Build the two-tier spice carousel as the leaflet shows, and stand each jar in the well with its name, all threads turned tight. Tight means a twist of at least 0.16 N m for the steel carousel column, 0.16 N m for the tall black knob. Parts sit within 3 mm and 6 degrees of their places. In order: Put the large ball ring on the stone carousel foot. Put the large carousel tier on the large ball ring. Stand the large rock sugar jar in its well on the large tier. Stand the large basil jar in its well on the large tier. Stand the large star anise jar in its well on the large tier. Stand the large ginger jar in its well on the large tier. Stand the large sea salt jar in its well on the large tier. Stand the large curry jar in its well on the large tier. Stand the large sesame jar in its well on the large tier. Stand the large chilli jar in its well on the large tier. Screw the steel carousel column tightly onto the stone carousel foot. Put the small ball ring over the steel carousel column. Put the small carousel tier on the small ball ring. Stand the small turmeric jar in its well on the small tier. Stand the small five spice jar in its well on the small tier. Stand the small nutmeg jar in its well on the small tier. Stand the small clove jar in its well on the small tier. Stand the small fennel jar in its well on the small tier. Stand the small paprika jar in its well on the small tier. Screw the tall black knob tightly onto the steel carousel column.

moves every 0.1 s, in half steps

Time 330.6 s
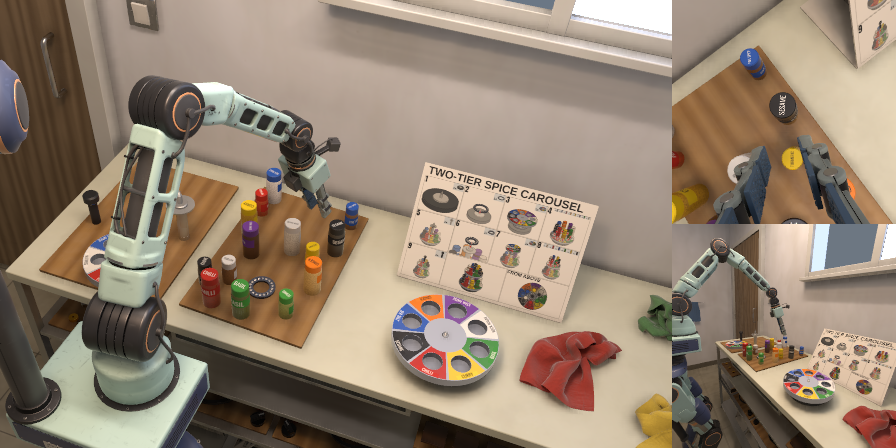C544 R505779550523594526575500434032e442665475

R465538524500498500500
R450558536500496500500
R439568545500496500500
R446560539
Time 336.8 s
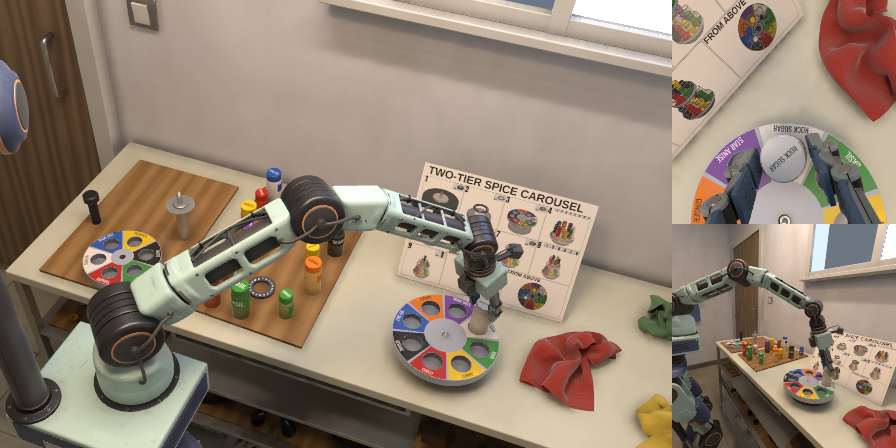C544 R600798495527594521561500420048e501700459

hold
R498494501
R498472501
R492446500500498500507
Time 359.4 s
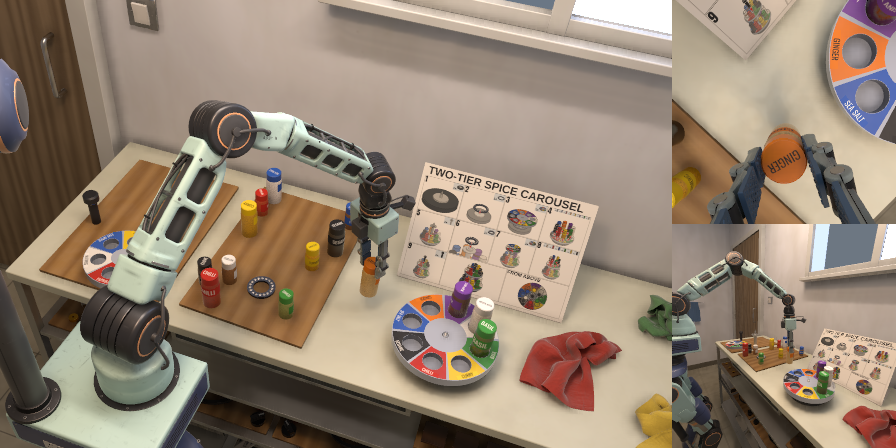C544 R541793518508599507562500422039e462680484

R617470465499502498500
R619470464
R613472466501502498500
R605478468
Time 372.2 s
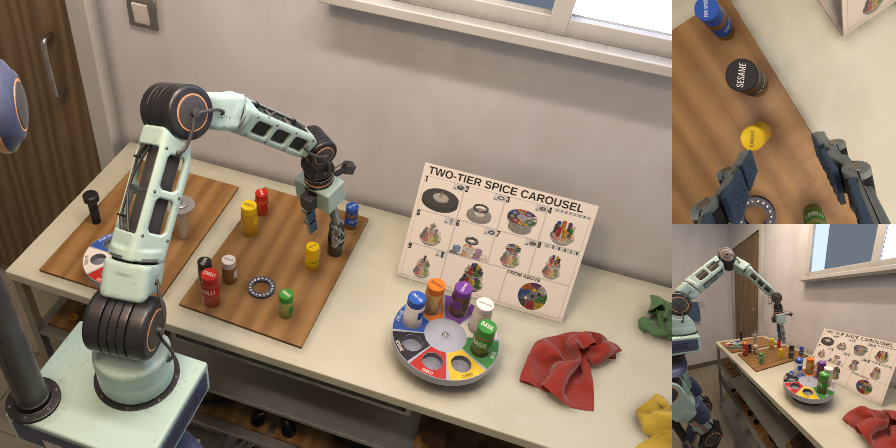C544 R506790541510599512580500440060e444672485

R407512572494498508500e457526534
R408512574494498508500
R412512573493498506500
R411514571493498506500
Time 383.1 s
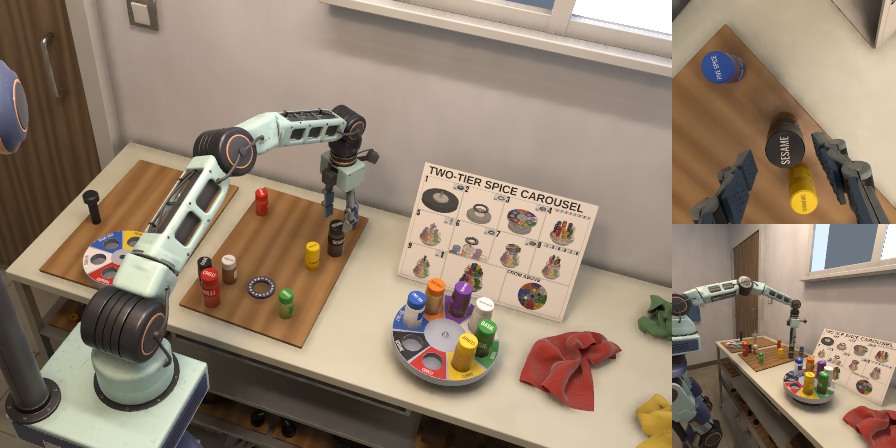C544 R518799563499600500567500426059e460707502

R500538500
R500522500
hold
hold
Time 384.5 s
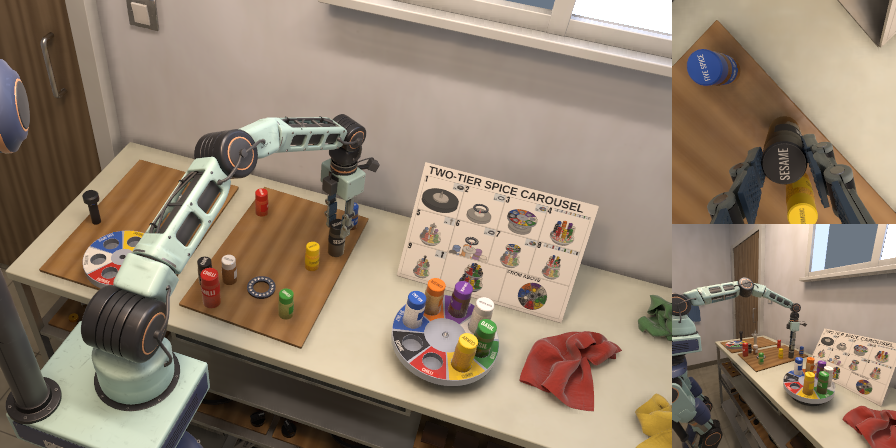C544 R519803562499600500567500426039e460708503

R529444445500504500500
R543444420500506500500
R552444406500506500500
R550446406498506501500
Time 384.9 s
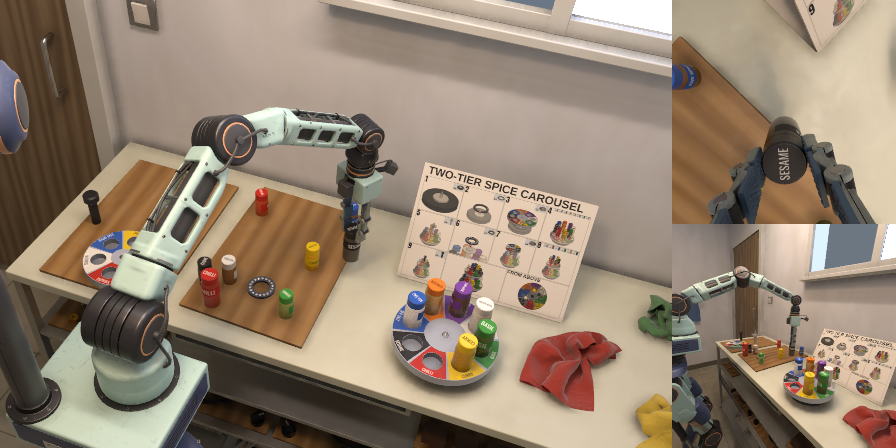C544 R528791544500600501564501423039e461695496

R550444406498506501500
R550444406498506501500
R551444404498506501500
R548446407498506501500e516468465
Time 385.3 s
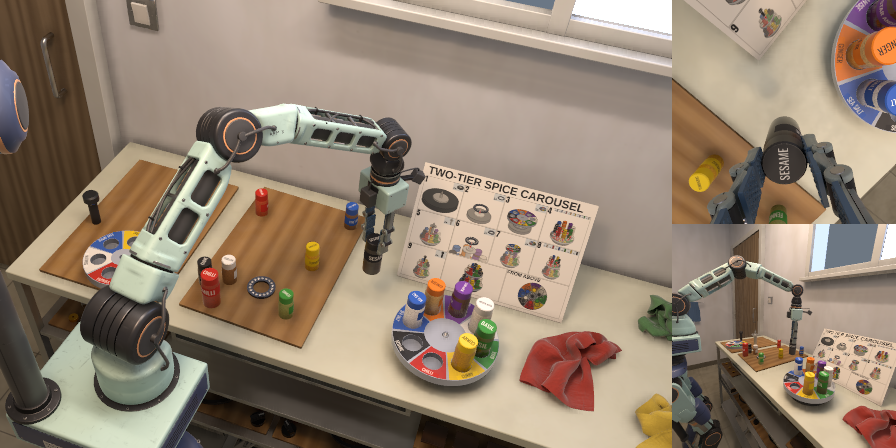C544 R540779523499600500560501420039e464684487

R548446409500506500500e516472465
R550444406500508500500
R550446406498508501500
R550446406498506501500
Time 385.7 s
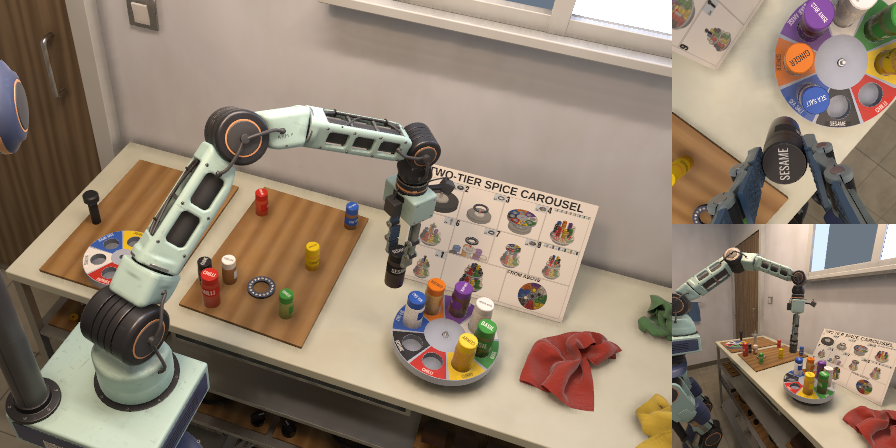C544 R551767503499600500556500417039e469679478

R551454404500508500500
R551470404500508500500
R540524423
R528576449498502499500
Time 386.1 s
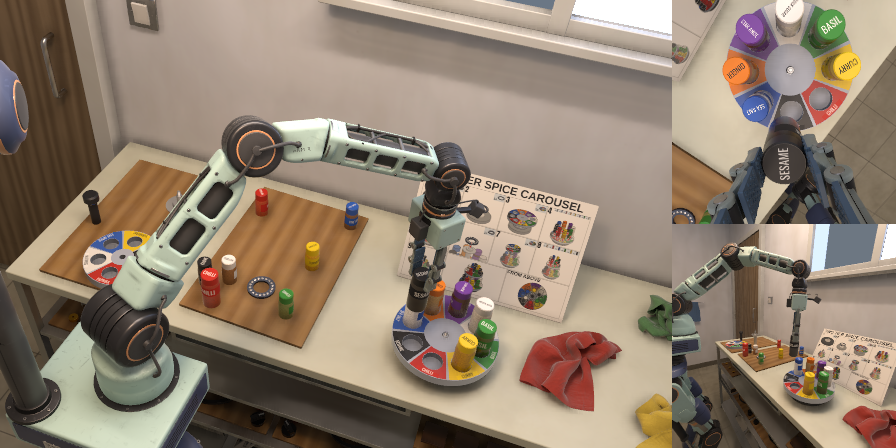C544 R560764485499600501552501415039e476677470

R515606477
R505606495e520536522
R498584501e514530521
R498558501e509522512
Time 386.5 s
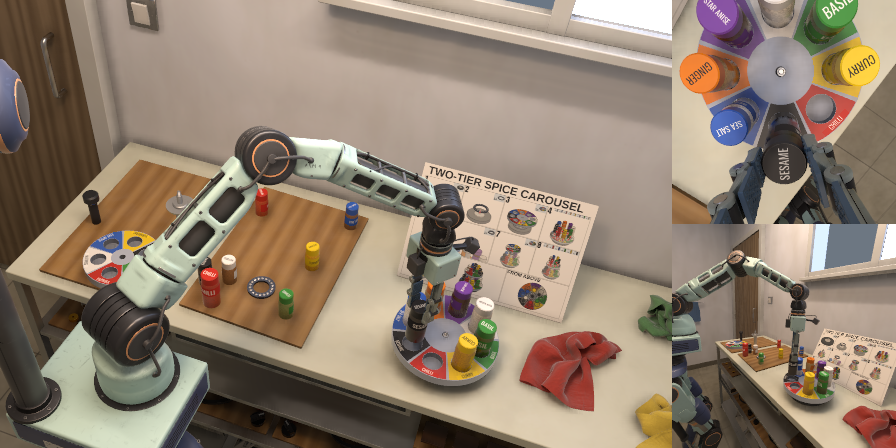C544 R562788483499600499552500414039e481685474

R498530501e505512505
Re502502501
hold
hold
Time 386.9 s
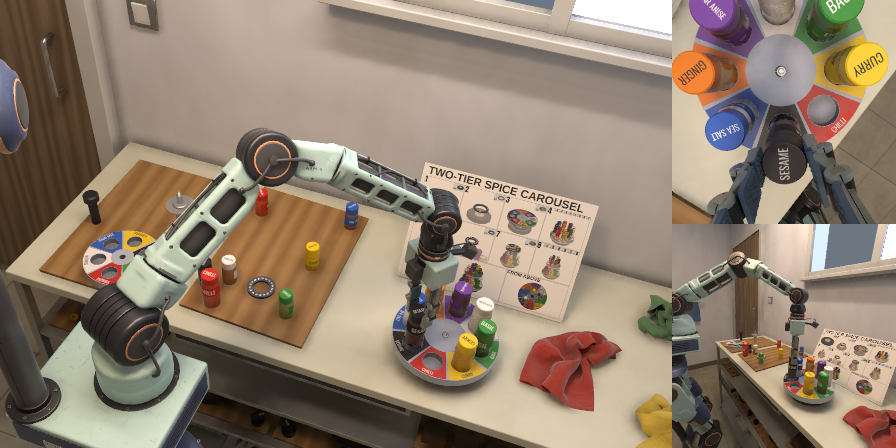C544 R562790482500600499552500414039e481686474

R499514502
R499526502
R500532500
R500528500
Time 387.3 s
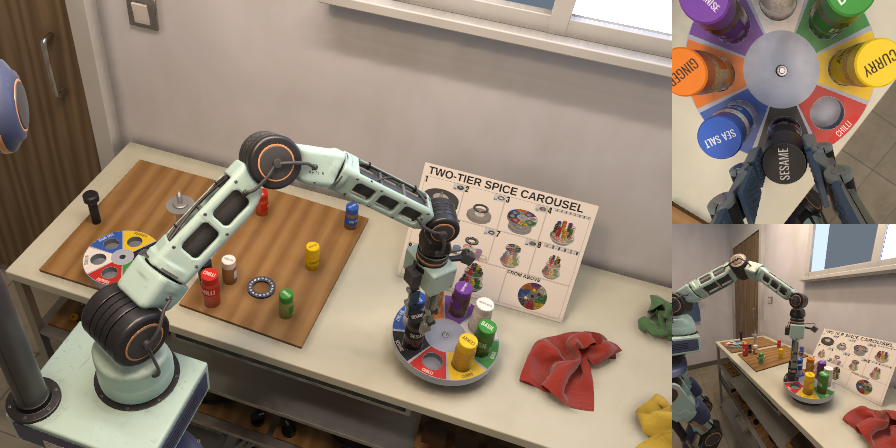C544 R562796483500600499552500414039e483688475

R500516500
R500504500
hold
hold
R500502500500500500513
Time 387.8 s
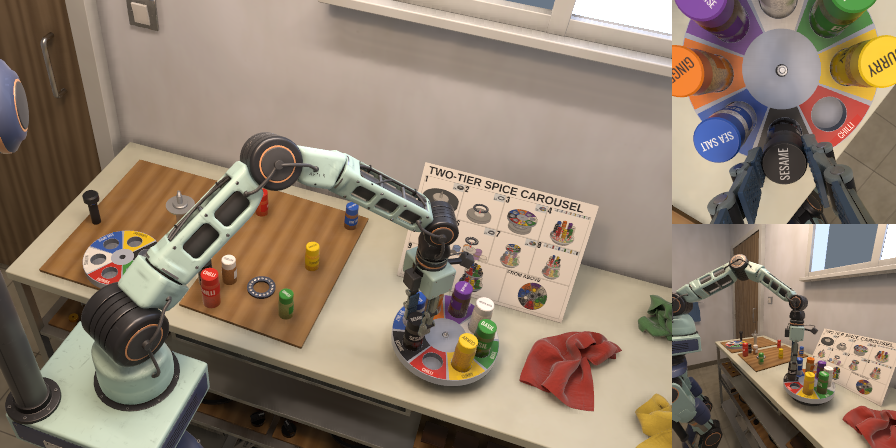C544 R561797483500600500552500414039e483689475

hold
hold
hold
hold
hold
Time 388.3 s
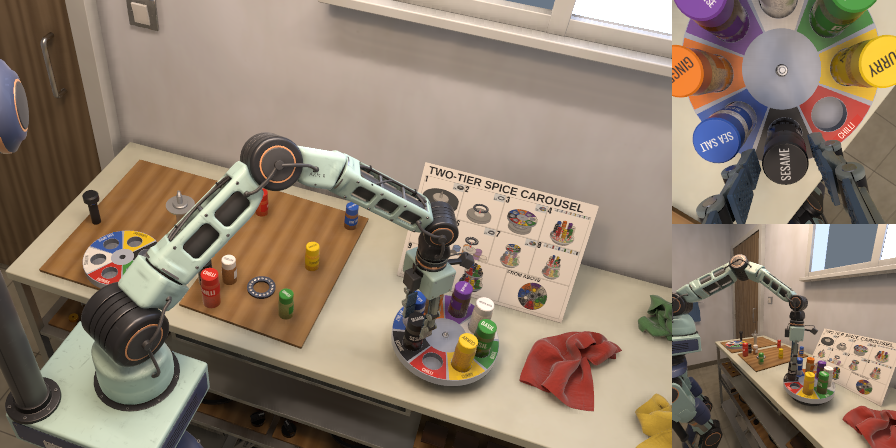C544 R561797483500600500552500414052e483689475

R498484501
R498460501
R475450507500500500508
R437456519500498500500
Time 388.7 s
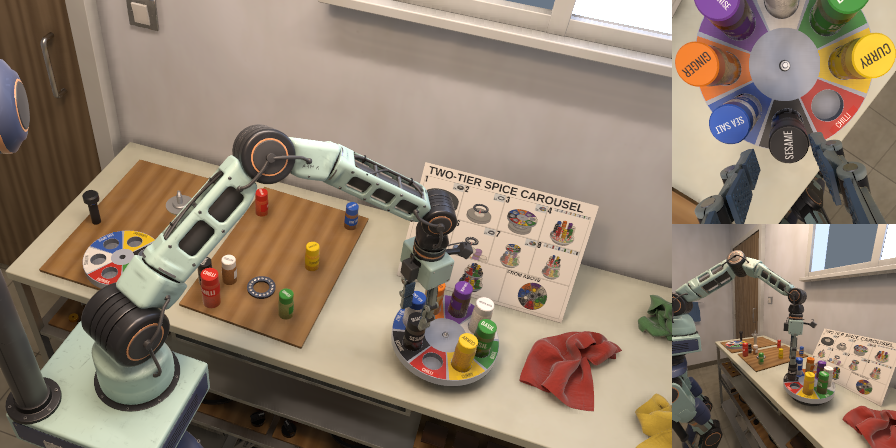C544 R558790484500600500552500415058e480684474

R404474529500494500500e424446510
R391494533500494500500e420450511
R387508534501494502500e423456506
R387510534
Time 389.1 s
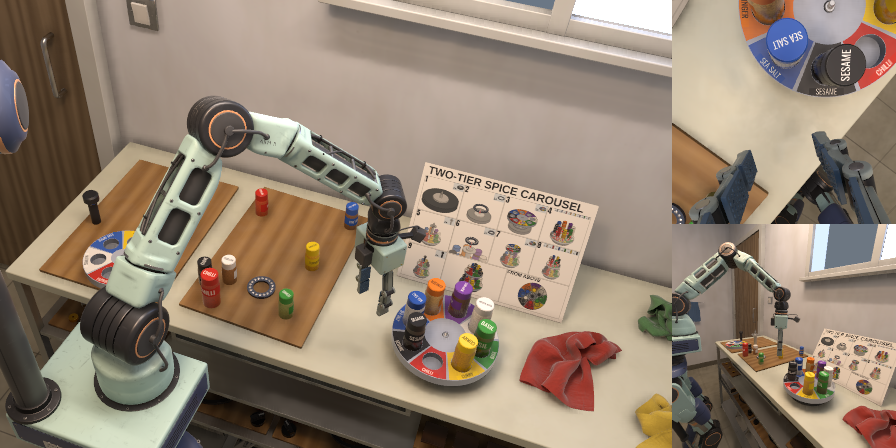C544 R533789491500600501556500417060e463673476

R386510532499496502500
R387510534499494502500
R385510535499494502500
R387510534501494502500
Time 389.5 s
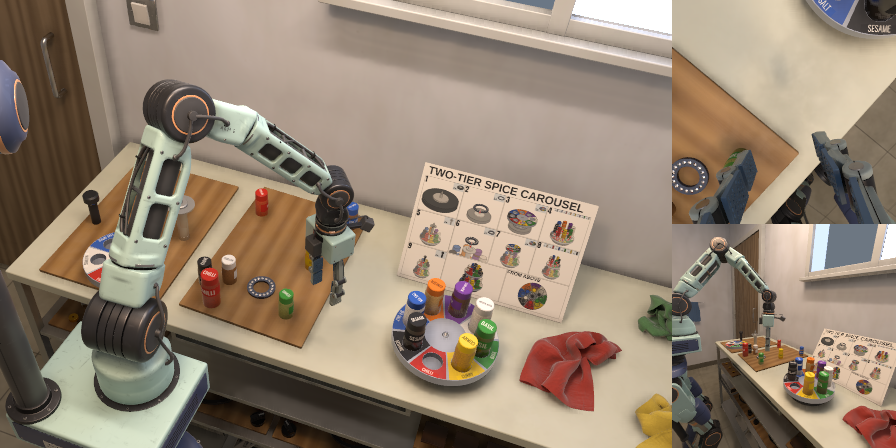C544 R508791498500600500559500419060e447665474

R388510532501494502500
R386510532e438482492
R385510535498496501500
R387510536500494500500
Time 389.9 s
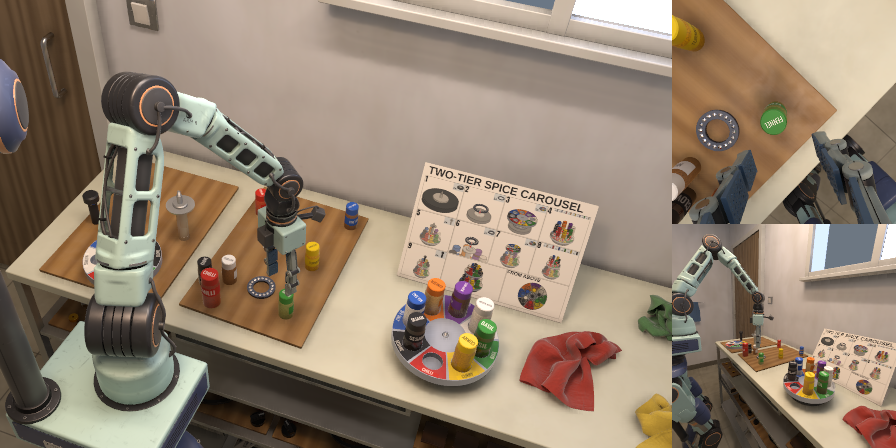C544 R483793505500600500562499421060e433661471

R385510535501494502500
R386508532501494502500
R389510534501494502500
R389510534501494502500
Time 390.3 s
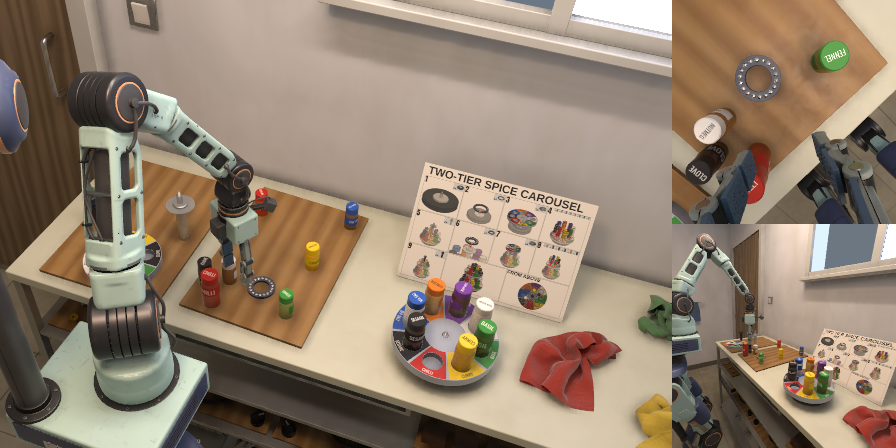C544 R458795512500600500565500424060e422659468

R406508527501496502500e456504497
R427506521501496502500
R456504514
R483500507
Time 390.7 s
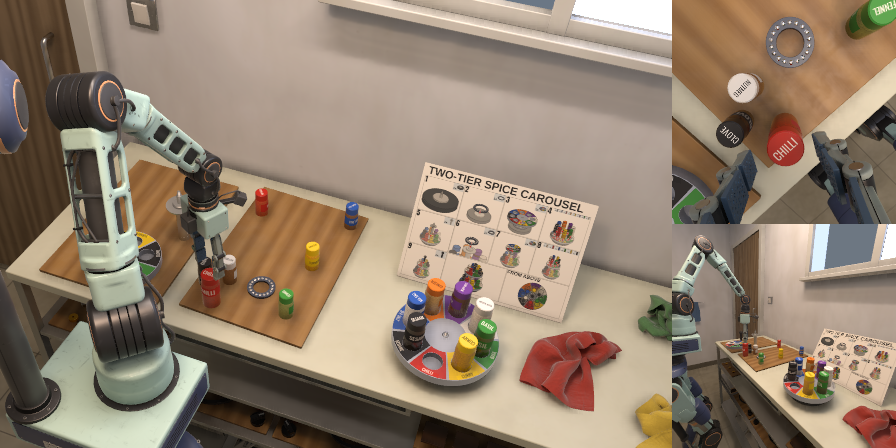C544 R444796516500600500567500426060e414660468

hold
hold
hold
R499520496
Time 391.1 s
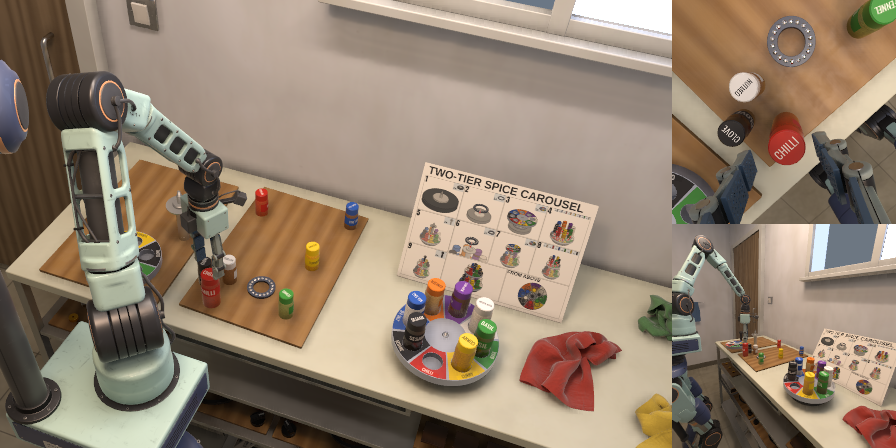C544 R444796516500600500567500426060e414659468

R500540494
R501546496
R501540498
R500522500
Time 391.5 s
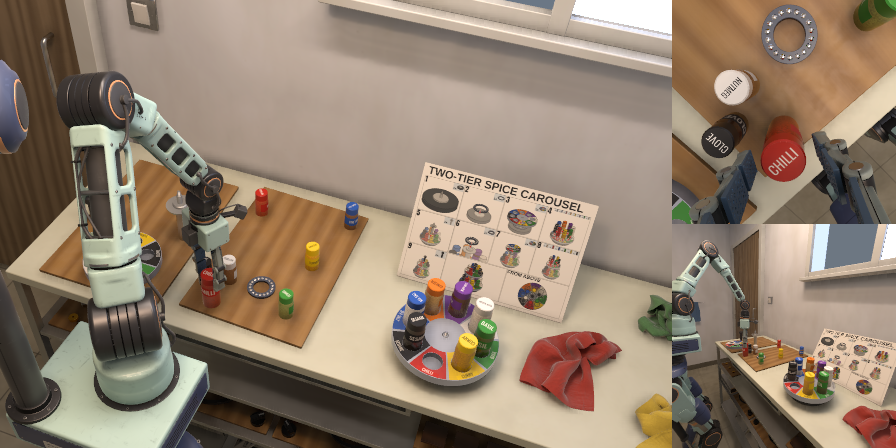C544 R444806515500600500567500426060e415663474

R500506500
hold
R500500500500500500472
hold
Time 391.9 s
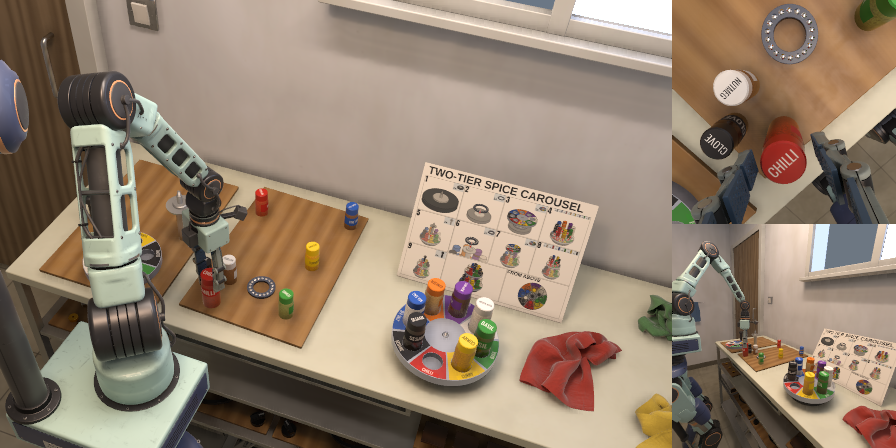C544 R444806515500600500567500426058e415664475

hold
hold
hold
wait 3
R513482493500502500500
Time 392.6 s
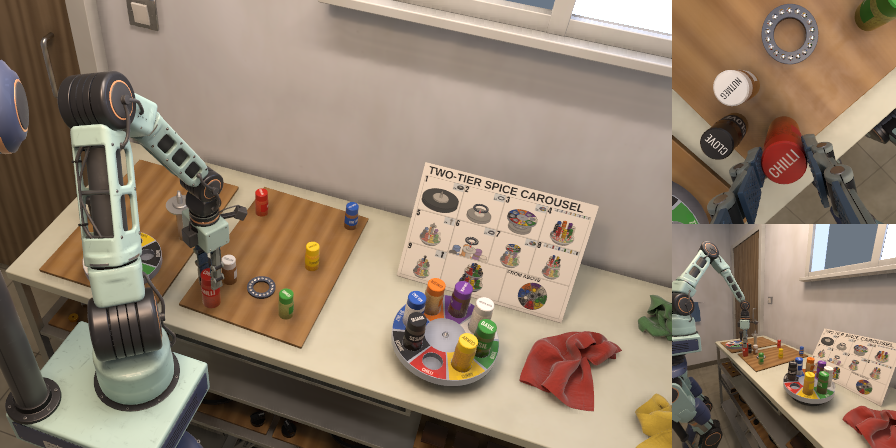C544 R444806515500600500567500426039e415664475

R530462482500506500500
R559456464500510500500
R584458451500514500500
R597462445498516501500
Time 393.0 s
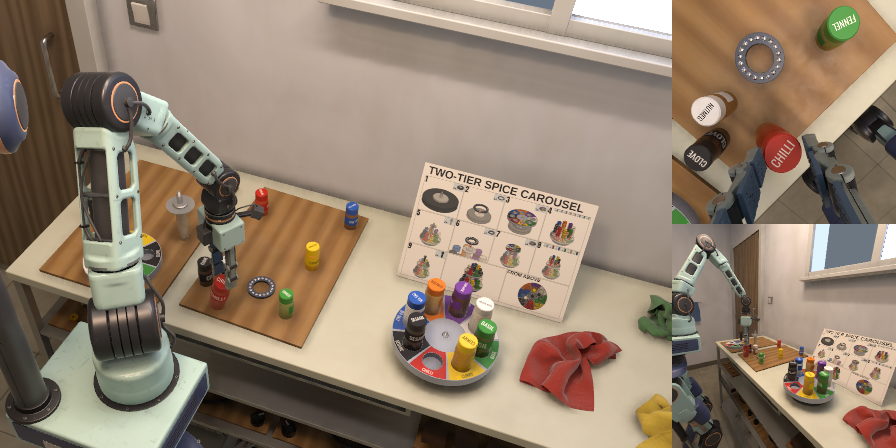C544 R456797509499600501561501421040e421658467

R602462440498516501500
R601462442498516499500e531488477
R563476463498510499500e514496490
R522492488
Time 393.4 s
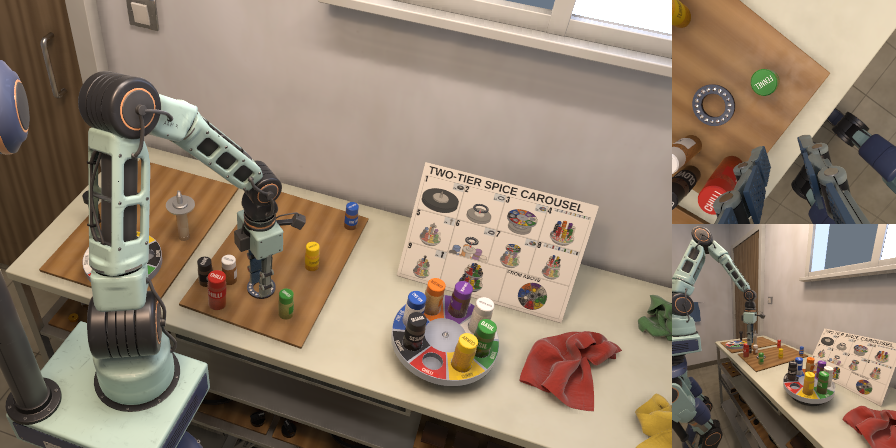C544 R476790497499600500553501415032e428655462

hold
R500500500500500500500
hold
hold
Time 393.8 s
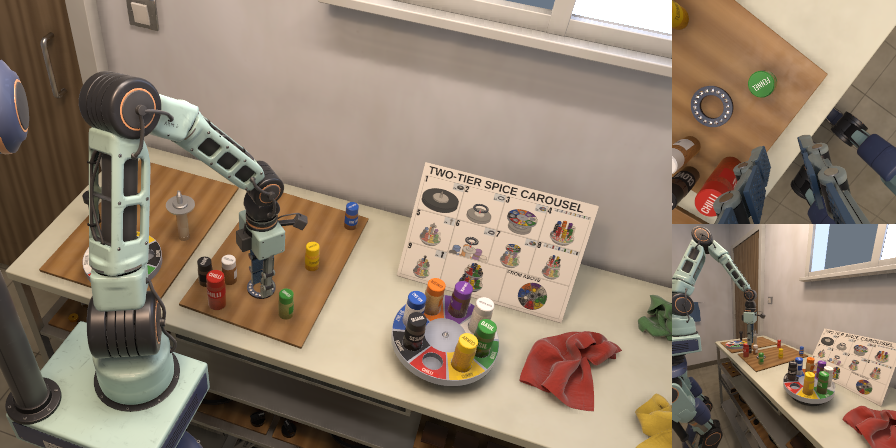C544 R476790497499600500553501415032e428655462

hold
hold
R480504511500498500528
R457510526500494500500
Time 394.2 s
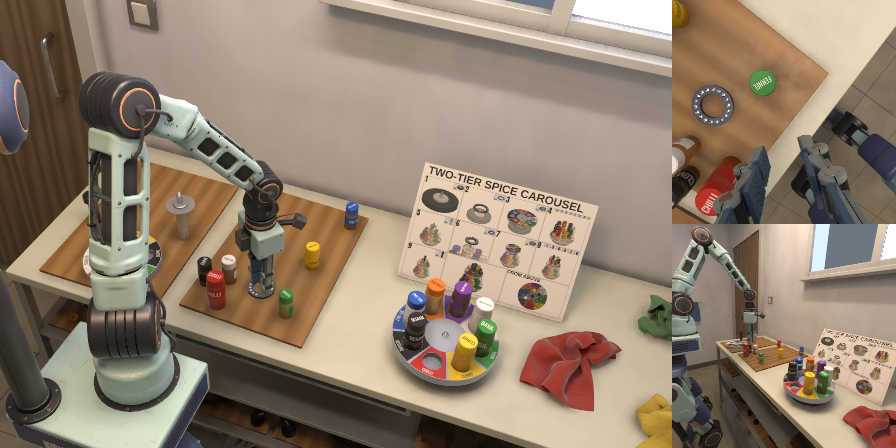C544 R474790498499600500553501415035e428656462

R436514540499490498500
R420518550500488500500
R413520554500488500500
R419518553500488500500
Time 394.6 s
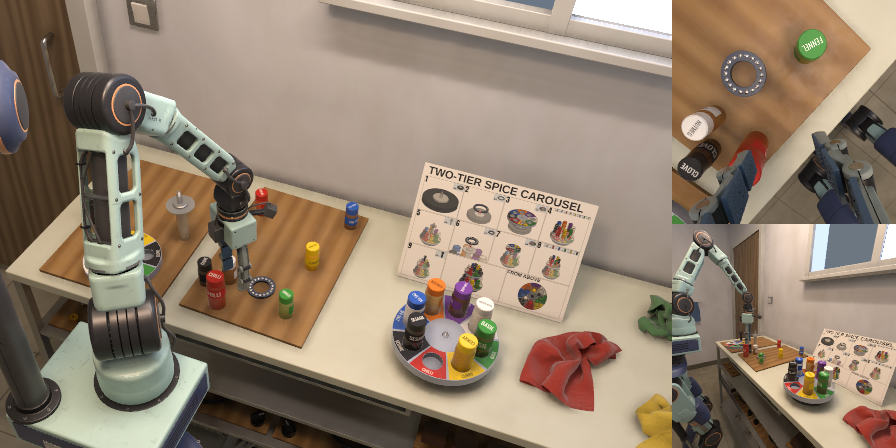C544 R458794508499600499560500420060e421657465

R435514542500490500500
R455510526502494501500
R478504512502498501500
R495500503
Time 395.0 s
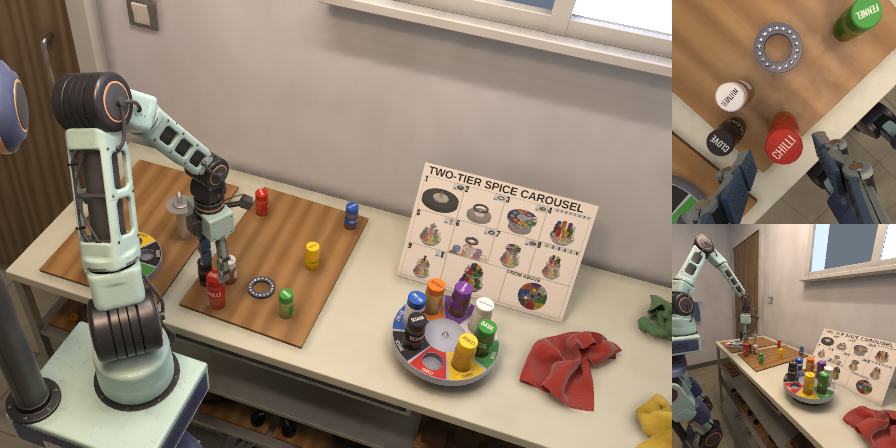C544 R448796514500600500564500423060e416659467

hold
hold
R502520499
R501538498
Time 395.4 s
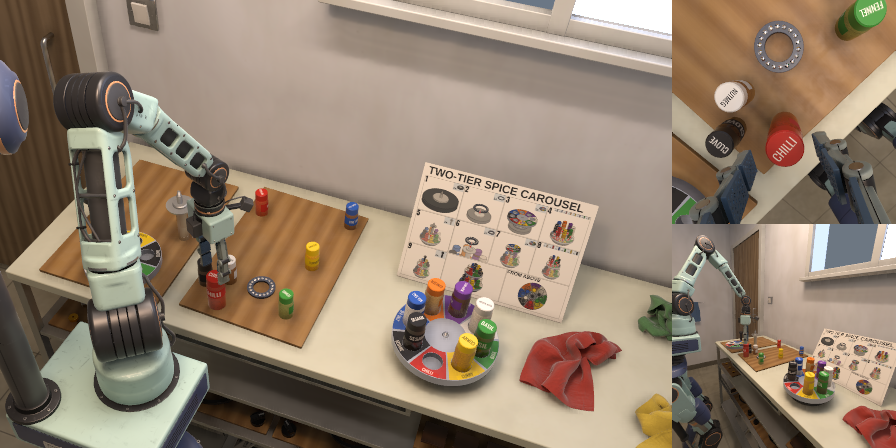C544 R448799514500600500564500423060e416660469

R502544499
R500540500
R499524498
hold
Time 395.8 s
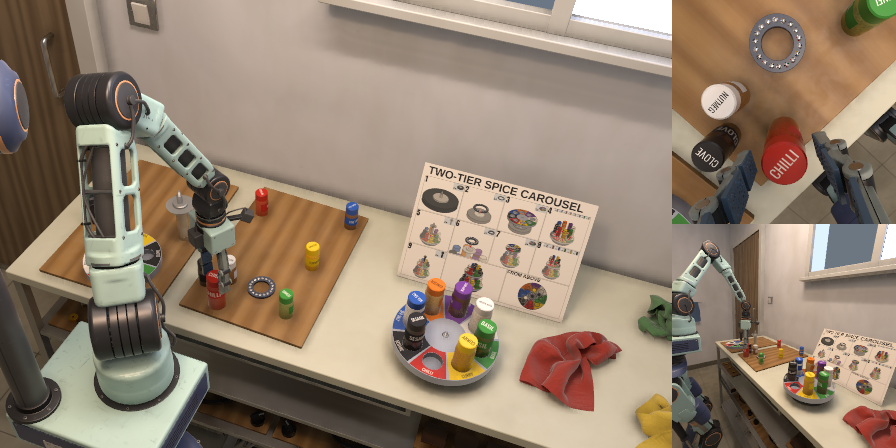C544 R448806514500600500564500423060e418664475

hold
R500500500500500500472
hold
hold
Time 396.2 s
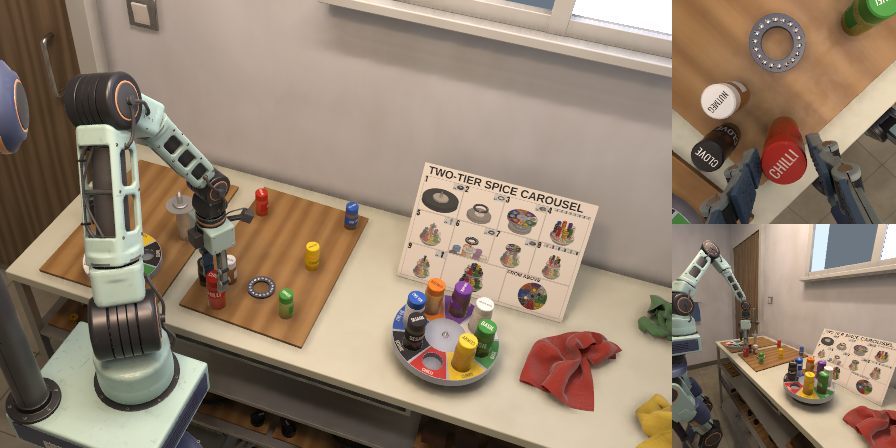C544 R448806514499600500564500423042e418663475

hold
hold
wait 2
R500500500500498500504
Re492502502
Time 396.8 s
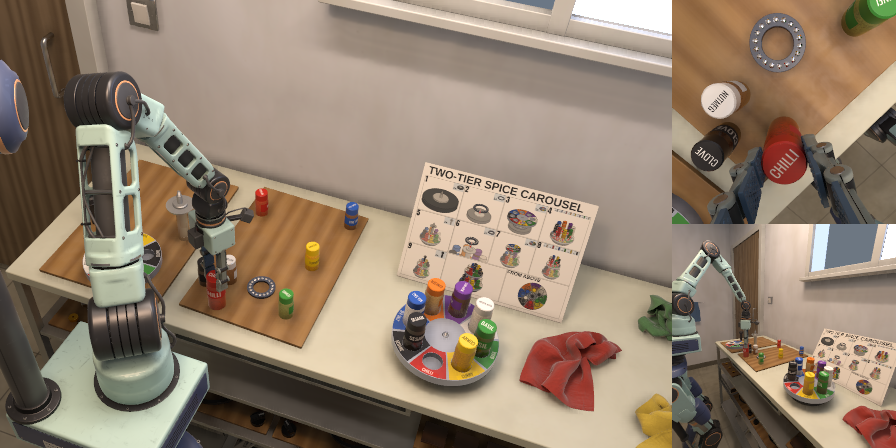C544 R448806514499600500564500423039e418663475

R500500500500500500500
hold
hold
hold
R513480493500502500500
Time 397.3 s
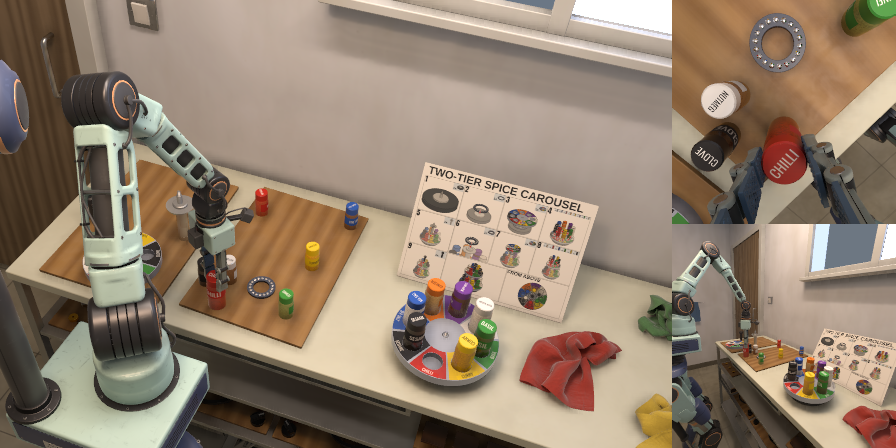C544 R448806514500600500564500423039e417664475

R529462484500504500500
R555458467500510500500
R582460451500514500500
R595460446500516500500
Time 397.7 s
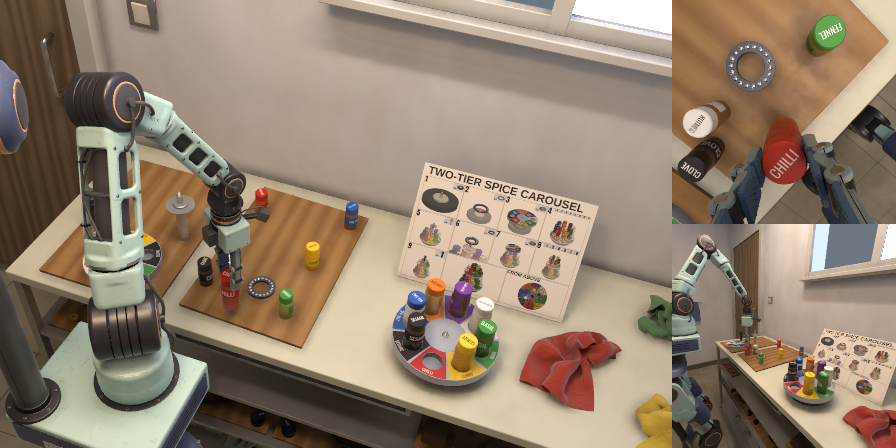C544 R460797508500600500559501419039e422659468

R596460441498516501500
R598460441498516499500
R597462445499514498500
R600462447499514498500
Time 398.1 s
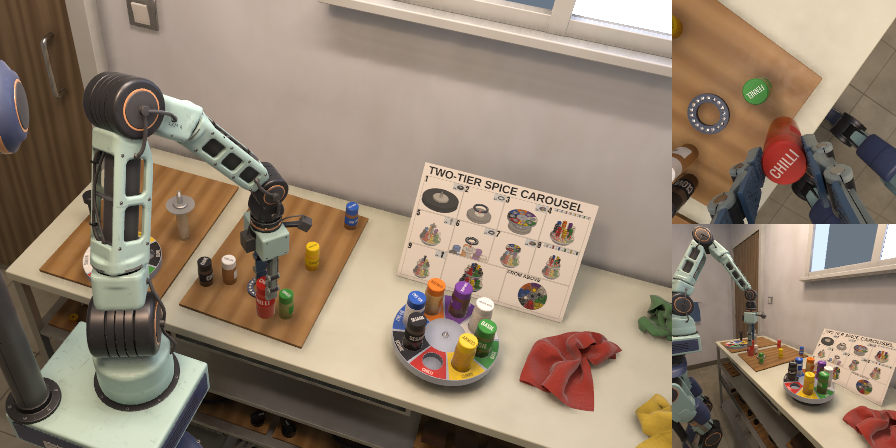C544 R481789495499600500549501413039e431655461

R601460451498516499500e529502501
R602460454498516499500e531508508
R601462459499516498500e536510511
R605460460499516498500
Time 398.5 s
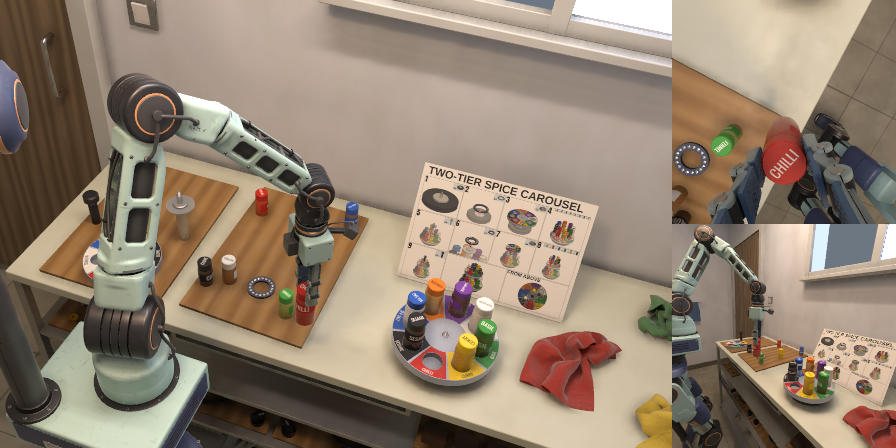C544 R504780485499600500538500407039e438656462

R606460464499516498500
R608460469499516498500
R611460473499516498500
R607462476500514500500
